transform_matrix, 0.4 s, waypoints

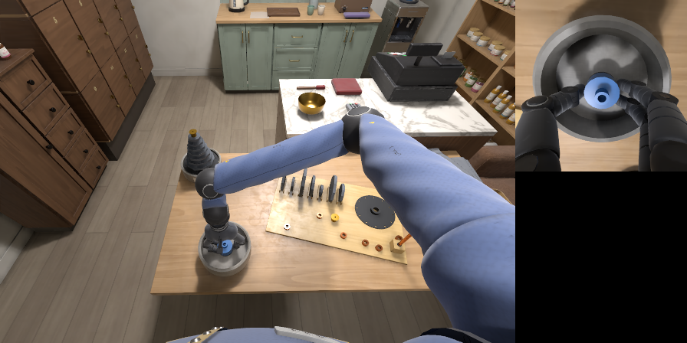R 496 124 850, 0 0 -100, 1 100 0, 48, tips 0 -36 176, 15 35 178, -15 34 178. Base. Head 0 50. Camera 135 -3 1730, 64 0 -77, 0 -100 0
matrix: -1.000 0.010 0.003 0.496 0.010 1.000 0.001 0.124 -0.003 0.001 -1.000 0.850; gripper: 0.048; thumb: 0.000 -0.036 0.176; index: 0.015 0.035 0.178; middle: -0.015 0.034 0.178
base: 0.000 0.000 0.000
head: 0.001 0.871

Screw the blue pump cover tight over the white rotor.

matrix: -0.975 0.221 0.001 0.494 0.221 0.975 0.001 0.123 -0.001 0.001 -1.000 0.850; gripper: 0.034; thumb: 0.000 -0.018 0.172; index: 0.015 0.022 0.175; middle: -0.015 0.021 0.175
